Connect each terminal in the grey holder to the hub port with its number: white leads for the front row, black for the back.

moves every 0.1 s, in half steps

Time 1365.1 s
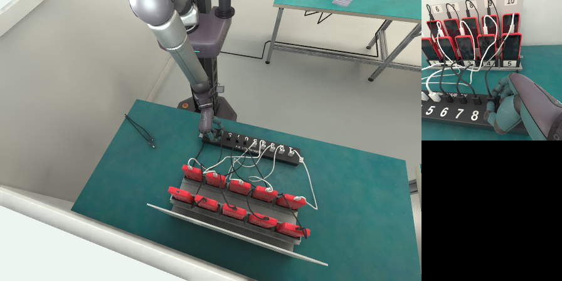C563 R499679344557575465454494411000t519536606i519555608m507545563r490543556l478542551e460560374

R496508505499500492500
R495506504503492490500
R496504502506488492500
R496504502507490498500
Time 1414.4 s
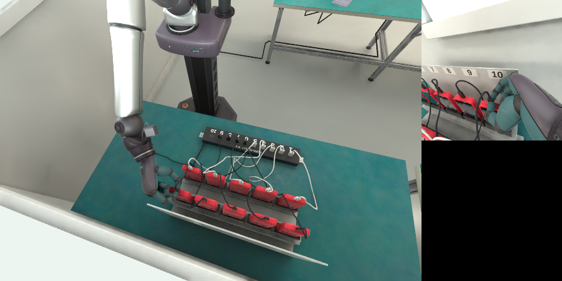C563 R467640280570567476473494404000t519536606i519554608m507545563r490543555l478542551e449549381

R500510503501500498500
hold
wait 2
R499504504
R498498503t499514492i503486490
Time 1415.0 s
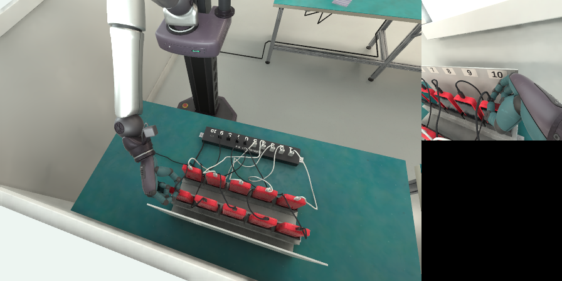C563 R467640280571566476473494404000t519536606i519554608m507545563r490543555l478542551e449550381

Rt499505497i501495497
Rt500499500i500501500
Rt500496500i500503500
Rt500494501i499505500
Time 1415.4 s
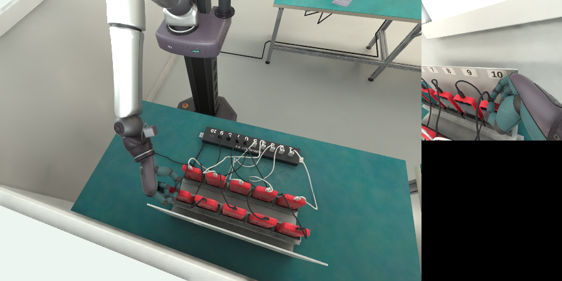C563 R467641280571566477473495404000t519535606i519555608m507545563r490543555l478542551e449549381

Rt500494502i499508500m500499505r500498504l501498502
Rt499499500i499506500m500499506r500499503l500499503
Ri499503500m500500506r500498507l501498505
R498496503m499500506r500499504
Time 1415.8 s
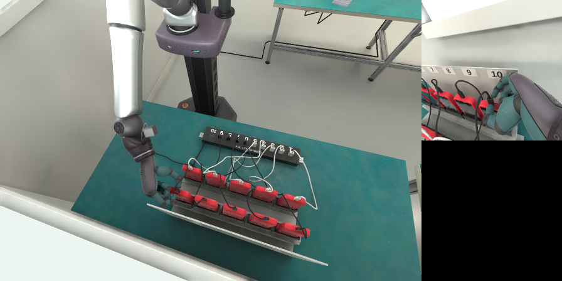C563 R467641280571566477473495404007t518531607i518562608m507544569r490542560l478540554e449549381

R491498506m499499505
R482498511r500500502l500500502
R473496513m500500502
R468490516i500499500r500500502l500500502
